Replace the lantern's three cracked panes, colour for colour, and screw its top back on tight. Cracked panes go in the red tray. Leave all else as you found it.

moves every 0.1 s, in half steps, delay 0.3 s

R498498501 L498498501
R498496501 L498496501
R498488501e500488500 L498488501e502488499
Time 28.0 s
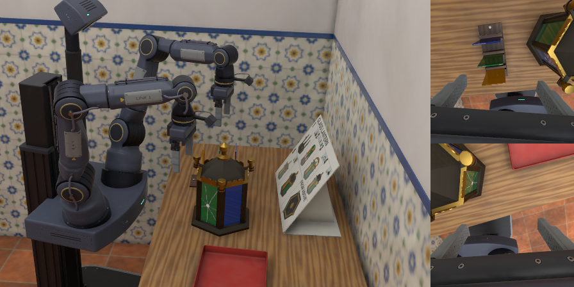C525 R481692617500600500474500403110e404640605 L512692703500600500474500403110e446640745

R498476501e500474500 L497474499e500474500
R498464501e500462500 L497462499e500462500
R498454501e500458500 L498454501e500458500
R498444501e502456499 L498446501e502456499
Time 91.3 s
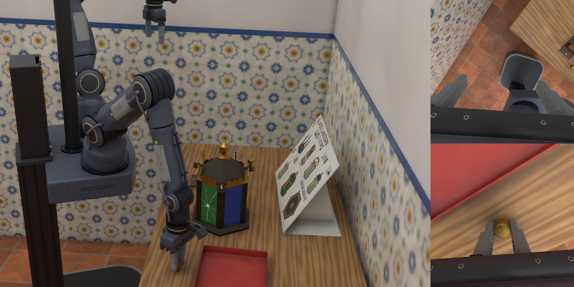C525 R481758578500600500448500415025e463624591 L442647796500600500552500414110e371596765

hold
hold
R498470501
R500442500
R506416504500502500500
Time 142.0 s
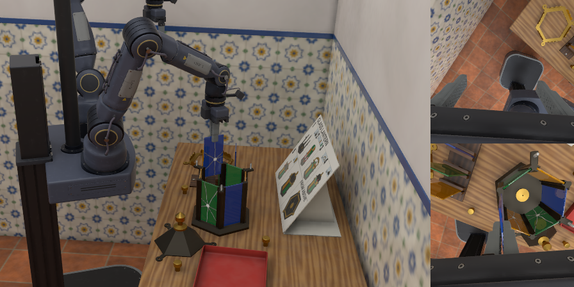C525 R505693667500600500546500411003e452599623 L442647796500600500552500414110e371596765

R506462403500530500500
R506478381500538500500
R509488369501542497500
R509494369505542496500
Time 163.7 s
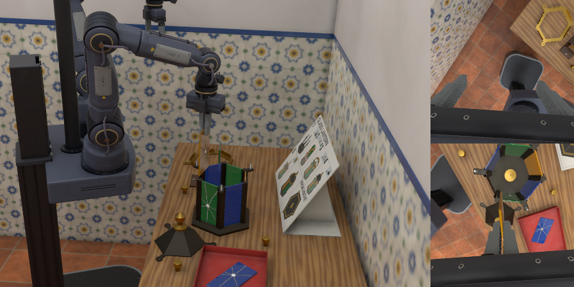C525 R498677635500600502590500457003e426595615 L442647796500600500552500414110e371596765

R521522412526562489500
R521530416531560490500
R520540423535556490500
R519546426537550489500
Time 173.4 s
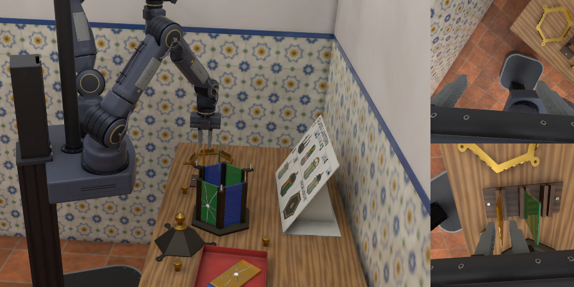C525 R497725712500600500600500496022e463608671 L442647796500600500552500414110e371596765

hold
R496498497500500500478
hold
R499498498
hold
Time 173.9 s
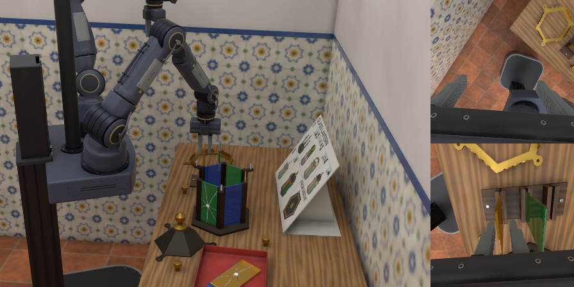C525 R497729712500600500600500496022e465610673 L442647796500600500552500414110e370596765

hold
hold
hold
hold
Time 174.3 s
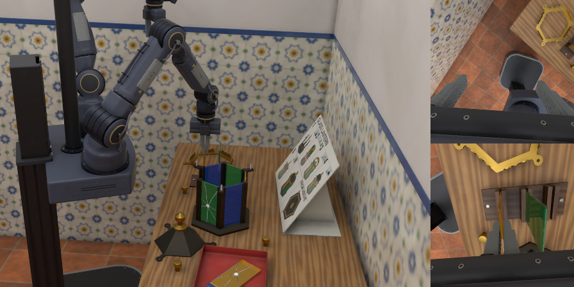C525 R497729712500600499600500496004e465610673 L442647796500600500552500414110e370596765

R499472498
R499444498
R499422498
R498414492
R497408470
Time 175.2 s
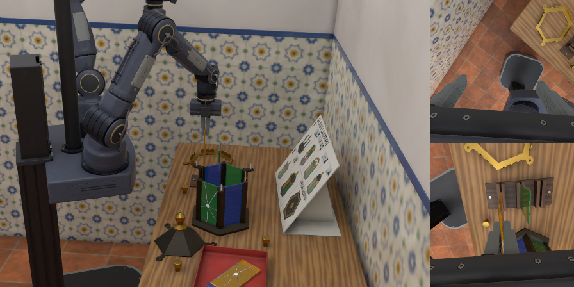C525 R496710710500600500600500496004e458602663 L442647796500600500552500414110e370596765

R495416398
R495432389
R494446378
R492470375500502500500
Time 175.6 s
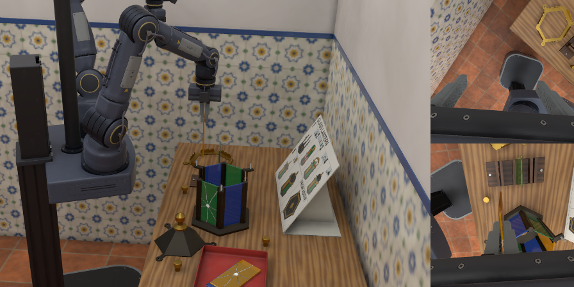C525 R496688690500600500600500496004e447595642 L442647796500600500552500414110e371596765

R493488377
R492506393
R494520420
R497534457
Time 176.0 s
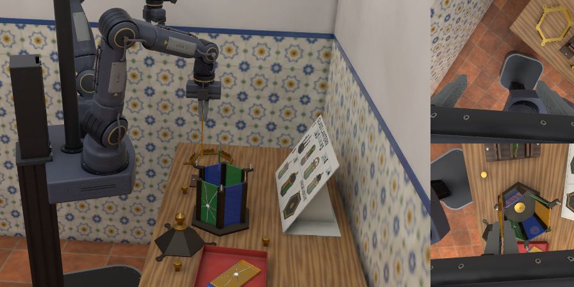C525 R495678665500600500600500495004e436594624 L442647796500600500552500414110e371596765

R499538485
R499526498
hold
hold
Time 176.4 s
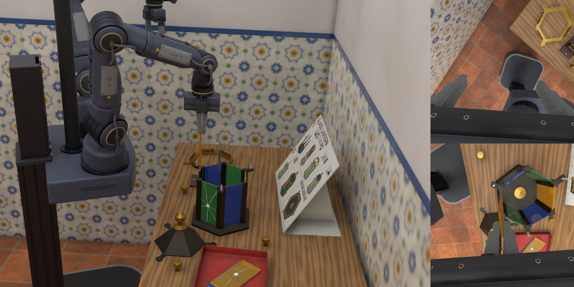C525 R494684651500600500600500495004e430595617 L442647796500600500552500414110e371596765

R497498499
hold
hold
hold
R498498501
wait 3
R497502499
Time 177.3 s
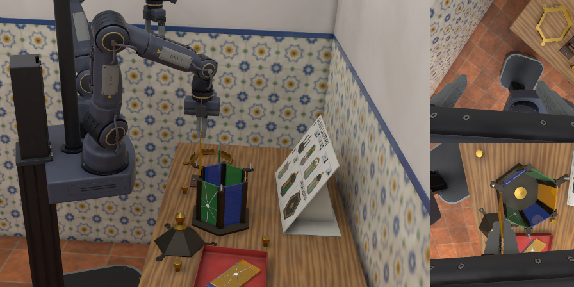C525 R494686651500600500600500495004e431595618 L442647796500600500552500414110e371596765

R497506499
R496510497
R496510497
R497510499
R500508500
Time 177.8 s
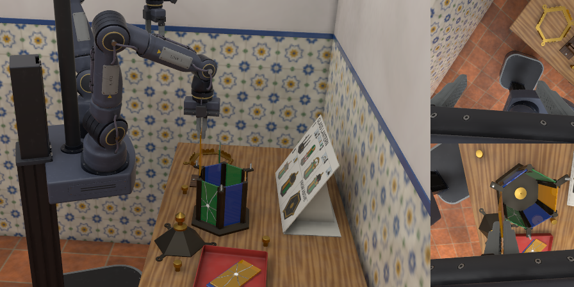C525 R494687652500600500600500495004e431595619 L442647796500600500552500414110e371596765

R499506498
hold
R497500499
hold
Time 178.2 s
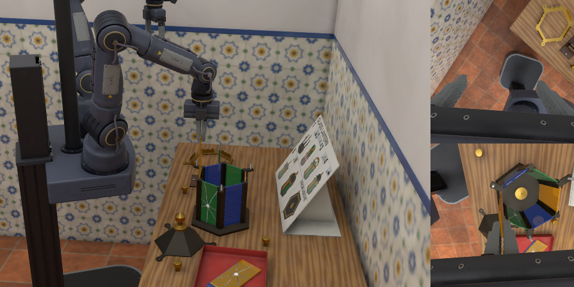C525 R494689651500600500600500495004e432595619 L442647796500600500552500414110e371596765

hold
R497522499
R497546499
R498562501
R498566501
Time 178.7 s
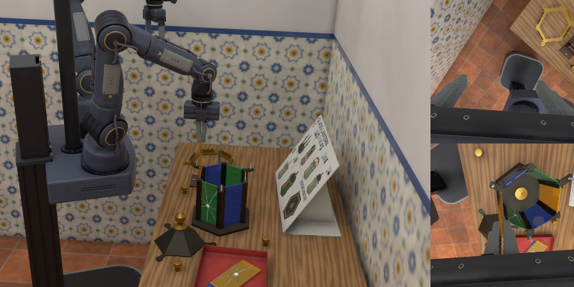C525 R494690651500600500600500495004e432595619 L442647796500600500552500414110e371596765

R498566501e543500537
R498564501
R498568501
R498566501
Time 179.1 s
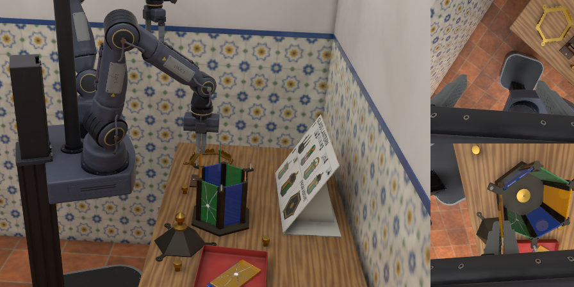C525 R494702651500600500600500495004e439595624 L442647796500600500552500414110e371596765

R498560501
R498554501
R498540501
R498524501
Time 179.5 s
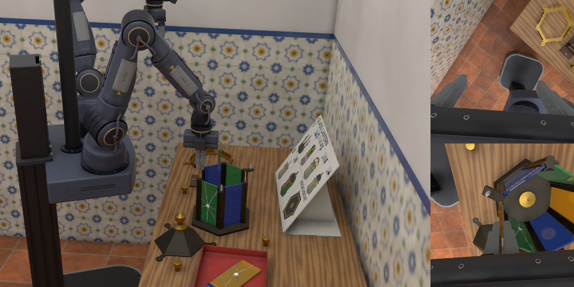C525 R494716651500600500600500495004e449596632 L442647796500600500552500414110e371596765

R497510499
hold
hold
R498500501500500500519
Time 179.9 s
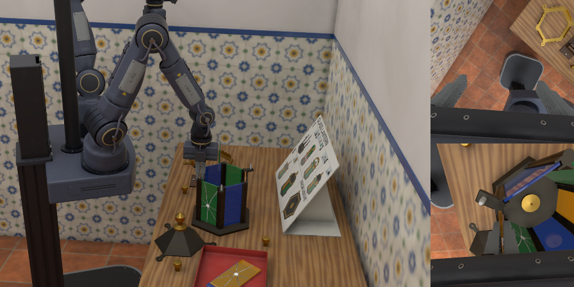C525 R494726651500600499600500495004e457599637 L442647796500600500552500414110e371596765

hold
hold
hold
hold
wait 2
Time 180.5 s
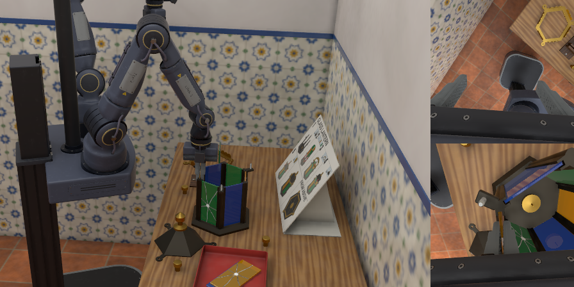C525 R494726651500600499600500495004e458600637 L442647796500600500552500414110e371596765

hold
hold
R499474498
R499450498500502500500
R498440496502510499500
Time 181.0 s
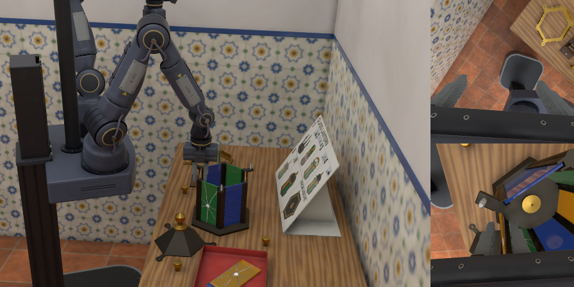C525 R494726652500600499600500495023e458600637 L442647796500600500552500414110e371596765

R501446493500522500500
R506464486500546500500
R508482480500566500500
R509490478500578500500
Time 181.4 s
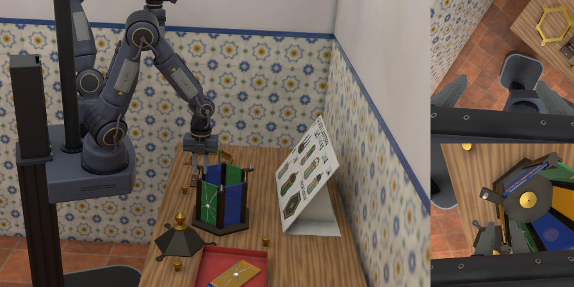C525 R494717651501600500599499490023e451597633 L442647796500600500552500414110e371596765

R509490478500578500500
R508490476500578500500
R508490476500580500500
R509490478500580500500e497498512
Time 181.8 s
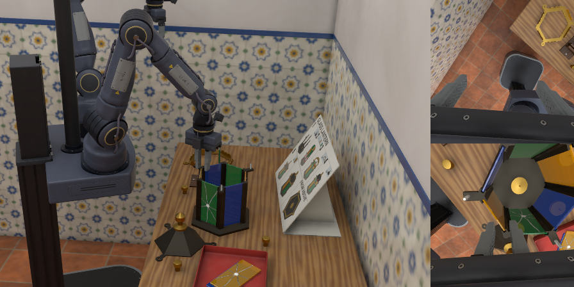C525 R496713647500600500584499445023e447595632 L442647796500600500552500414110e371596765

R509490478500580500500e498498514
R509490478500580500500e500498513
R508490476500580500500e499498512
R510490475500580500500
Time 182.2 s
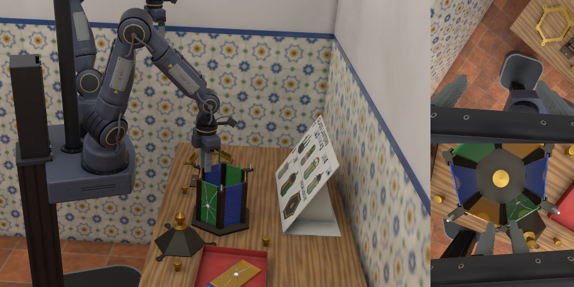C525 R499711643500600500540500408023e446595633 L442647796500600500552500414110e371596765

R509490478500578500500
R507490479500572500500
R506494481500564500500
R505514487500544500500
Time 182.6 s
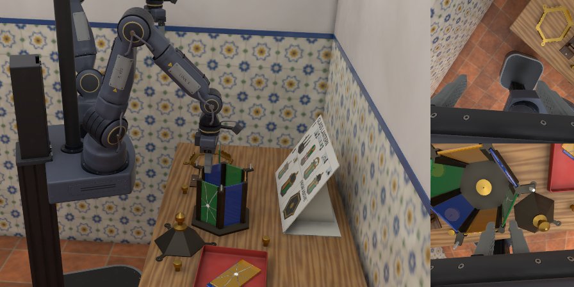C525 R501709638499600500482500402023e446595636 L442647796500600500552500414110e371596765

R502532495499520498500
R498526496
R497508499
hold
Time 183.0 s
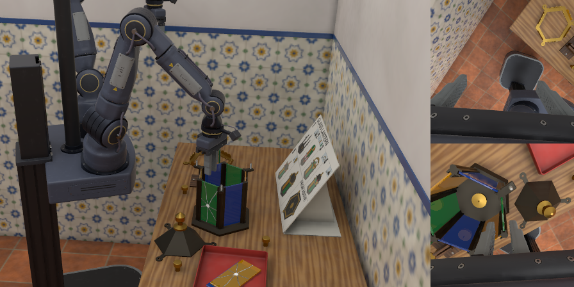C525 R503710635499600500446500416023e448595638 L442647796500600500552500414110e371596765

hold
R499524498
R501548497
R499554498503500501500
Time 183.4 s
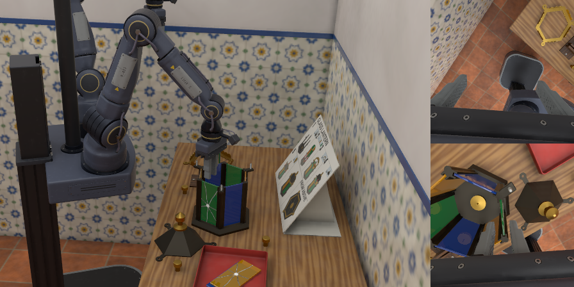C525 R503712635500600500445500416023e450596640 L442647796500600500552500414110e371596765

R499544498
R497526499
hold
hold
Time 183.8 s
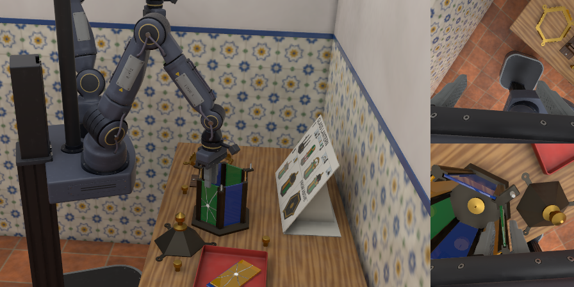C525 R503721635499600500446500416023e457599642 L442647796500600500552500414110e371596765

R497498499500500500478
hold
hold
hold
hold
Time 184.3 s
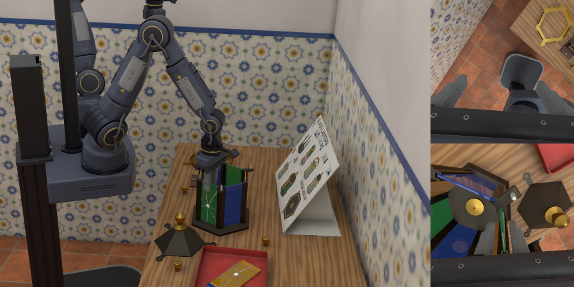C525 R503724635500600501446500416023e459600642 L442647796500600500552500414110e371596765

hold
hold
hold
R500470500
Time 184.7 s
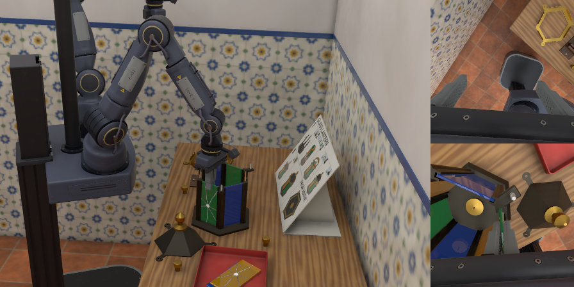C525 R503724635499600501446500416003e459600642 L442647796500600500552500414110e371596765

R500440500
R497418499
R497406499
R499404498
R500402500
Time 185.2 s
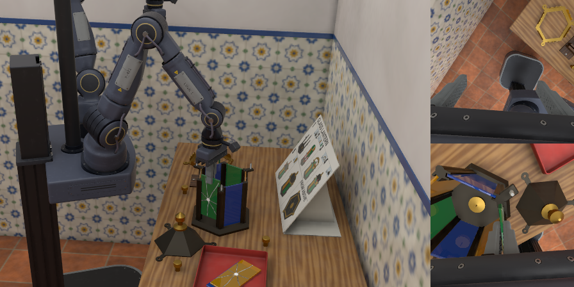C525 R503716635499600501446500416003e455598641 L442647796500600500552500414110e371596765

R500402500
R499400498
R499398498
R498402492501500497500
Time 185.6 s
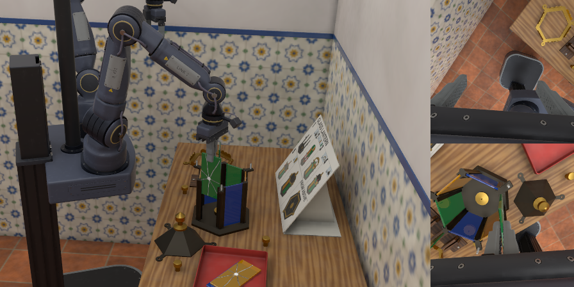C525 R503696635499600500446500416003e440593633 L442647796500600500552500414110e371596765

R503438456505502496500
R511478417509504491500
R517514394516506488500
R518528391521506483500
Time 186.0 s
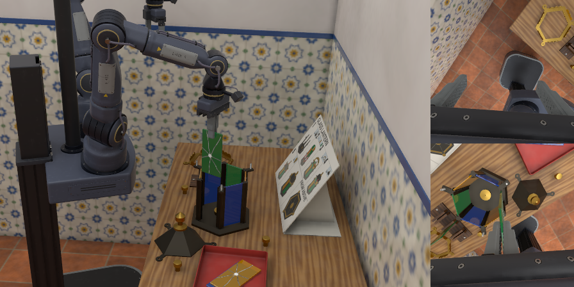C525 R503676633501600501446501416003e430594620 L442647796500600500552500414110e371596765

R514532406520504481500
R512528429518504482500e536490547
R512528438519504484500
R514528442518502482500
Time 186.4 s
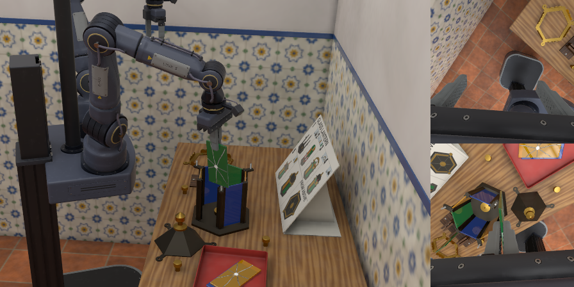C525 R507679612510598514443517420003e427595615 L442646796500600500552500414110e371596765

R511534441518502482500
R510536444520502481500
R509540445522504481500
R511548441525504479500
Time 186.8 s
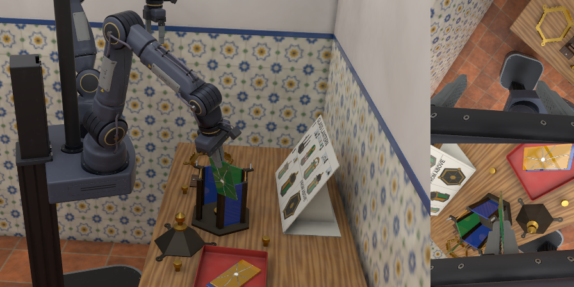C525 R510685599522594527445535424003e439595625 L442647796500600500552500414110e371596765

R512554438527502478500
R510566430531502476500
R512576425533504473500
R512582421532506475500
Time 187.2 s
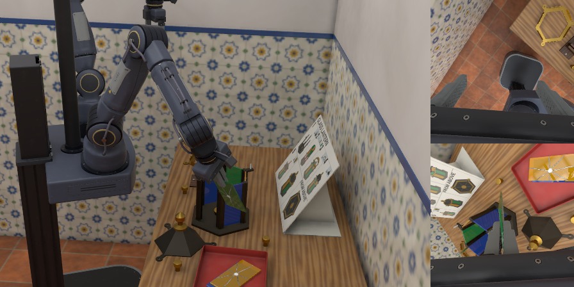C525 R513695588535584542449555433003e456602621 L442647796500600500552500414110e371596765

R510582420530504479500
R508582429523504482500e522628409
R506584444516504488500e510616429
R505576464510502493500e504596449
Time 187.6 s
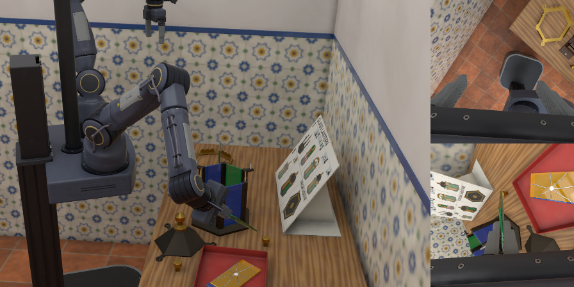C525 R516711572549564559460576450003e472623602 L442646796500600500552500414110e371596765

R500562482505500496500
R498538496
R499514503
hold
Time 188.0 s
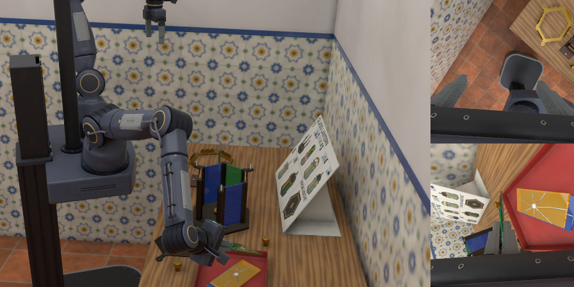C525 R518728561555553565465585459003e475648586 L442646796500600500552500414110e371596765

hold
hold
R498498501502500499500
R498502501
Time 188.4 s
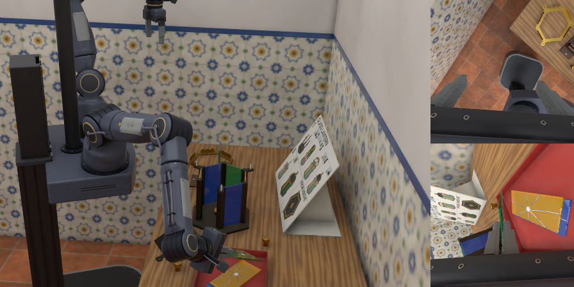C525 R518732561555553565466585459003e475653584 L442646796500600500552500414110e371596765

R496518502502502499500
R496534502
R498540501
R498532501500500500540
R498516501500500500540
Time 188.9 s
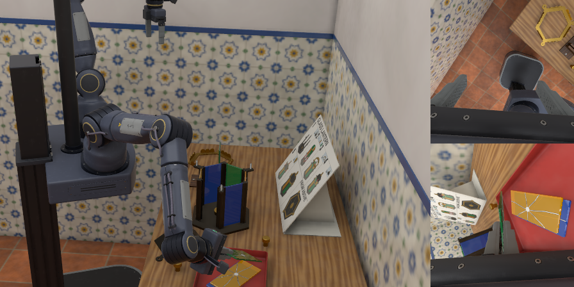C525 R518733561555553565466585460003e475654584 L442646796500600500552500414110e371596765

R498504501500500500540
R498498501500500500540
R496496502500500500540
R496496502500500500540
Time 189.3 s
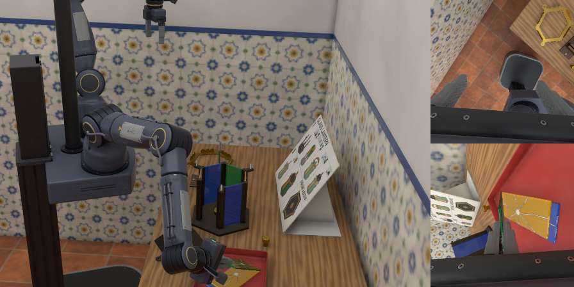C525 R518740561555553565465585460003e475659582 L442646796500600500552500414110e371596765

R498496501499500498540
R498498501499500498540
R498498501500500500540
R498498501500500500540
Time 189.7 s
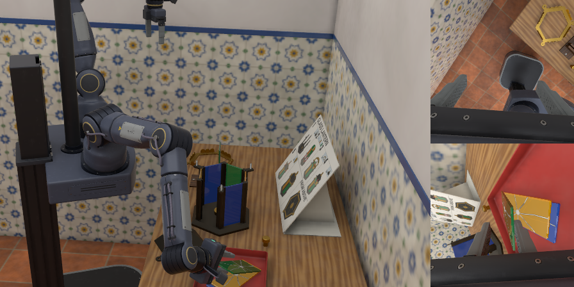C525 R518740561555553565465585460043e475659582 L442646796500600500552500414110e371596765

R498498501500500500538
hold
hold
hold
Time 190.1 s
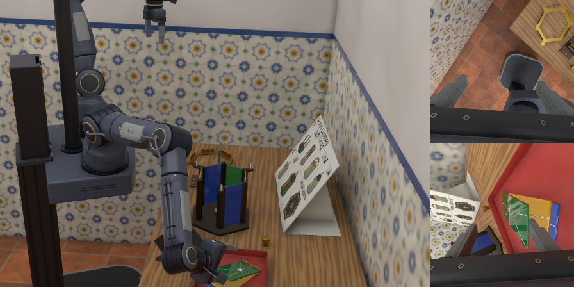C525 R518740561555553565466585460086e475659582 L442646796500600500552500414110e371596765

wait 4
R496496502
hold
R498496501
hold
hold
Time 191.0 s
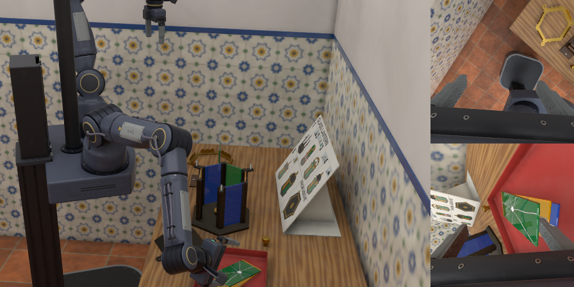C525 R518740561555553565465585460110e475659582 L442646796500600500552500414110e371596765

R498500501
R496510500
R491520495
R483512484
R477490476
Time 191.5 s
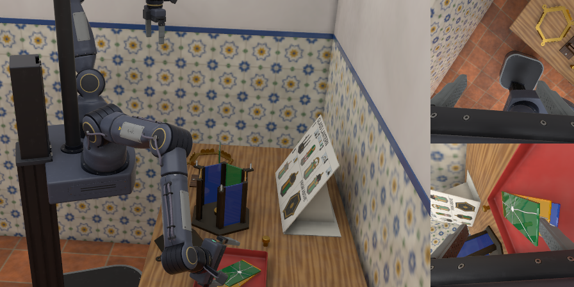C525 R518741561555553565465585460110e475659582 L442646796500600500552500414110e371596765

R480450481e494474501
R491418495496500502500
R497400517489496501500
R499402538480492501493
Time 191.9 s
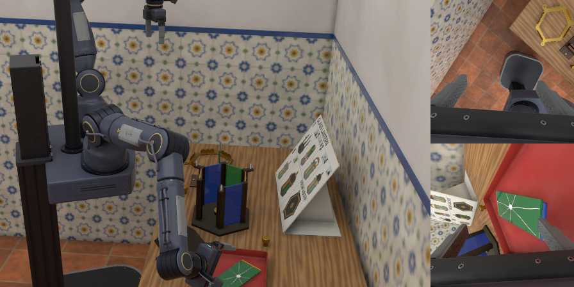C525 R515741557555553565465585460110e473662580 L442646796500600500552500414110e371596765

R498424572466482499500
R496452602454472498487e509376605
R495466618449466500500e498378619
R494470619446462504495
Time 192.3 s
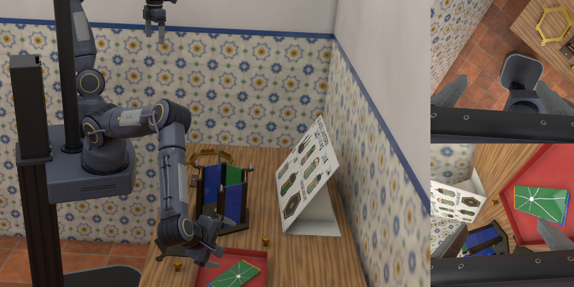C525 R514722562553559561467580451110e474644587 L442646796500600500552500414110e371596765

R493470613446460508500
R491470614448458512494e423398593
R492472615450456516500e404414563
R493472613452454517495e408438539
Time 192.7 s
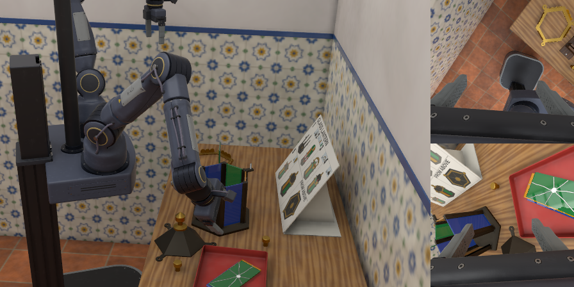C525 R513715586539580546483556419091e472618610 L442647796500600500552500414110e371596765

R496472615455450517500e434458543
R497474613460450518494
R496480615466450517500
R496484620472450516494
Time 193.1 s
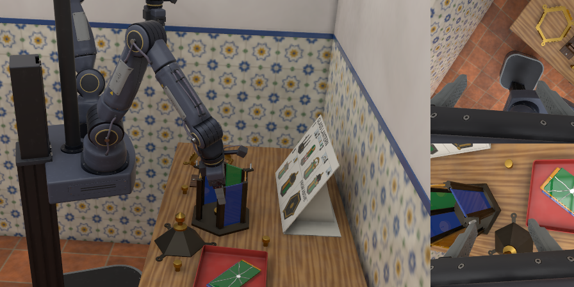C525 R512709610519595524508522403080e454600624 L442647796500600500552500414110e371596765

R496486620481450511500
R499490621488450508494
R498494623494448505500
R499498625499448503494e511504555
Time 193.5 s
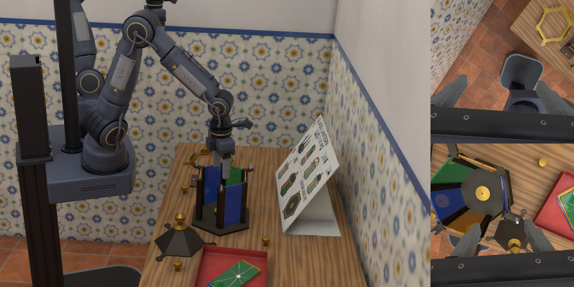C525 R511705634503600504541502409069e450596636 L442647796500600500552500414110e371596765

R501502624500450500500e511508555
R501508624502450499495e515512553
R502510626502450499500
R502508622502450499494
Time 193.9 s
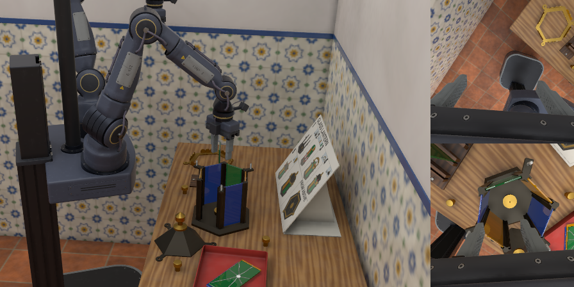C525 R511705660499600500572500430057e451596648 L442647796500600500552500414110e371596765

R500508623500450500500
R500510623501450502495
R501510615503452501500
R502512604502458499500
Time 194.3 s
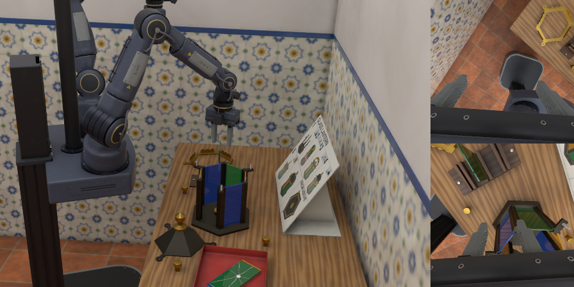C525 R511707687500600500592500461046e454600659 L442647796500600500552500414110e371596765

R499524567502472499500
R498534528e512520530
R499526503502498499500
hold
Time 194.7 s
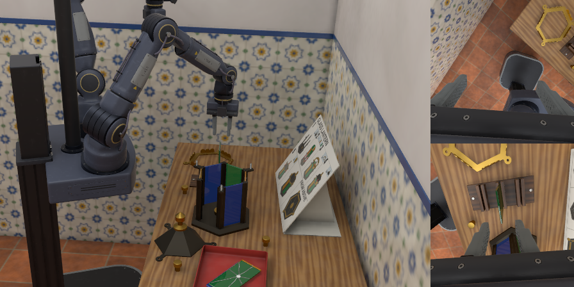C525 R511709710499600499600501493041e459606671 L442647796500600500552500414110e370596765

hold
hold
hold
hold
